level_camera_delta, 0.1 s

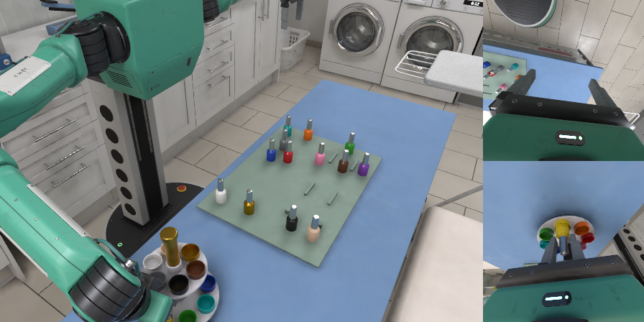R -150 644 376, 16 91 39, -93 1 37, 26. L 181 411 1345, 1 100 0, 52 0 85, 110. Base. Camera 721, 0 61 79, 100 -1 0

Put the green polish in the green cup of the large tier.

R495487487500500500504 L500500500500500500500 B500500500
